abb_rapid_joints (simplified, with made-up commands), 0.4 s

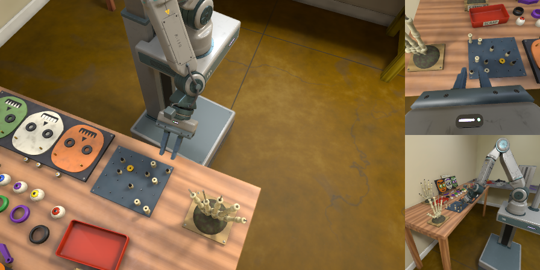R joints 100 30 43 137 -128 41 -45, 235 -456 99, 6 -70 -71, -99 -13 4, 27. Torso joints 490. Base. Camera 474 -728 871, -20 43 -88, 88 48 3
MoveAbsJ [99.7,29.5,43.2,136.9,-128.0,40.7,-44.6], v10, fine, tool0;
g_MoveTo 26.5;
Set_torso [489.8];
Set_base [0.0,0.0,0.0];

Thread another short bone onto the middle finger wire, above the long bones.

MoveAbsJ [107.9,35.8,42.3,140.2,-143.6,43.5,-37.2], v200, fine, tool0;
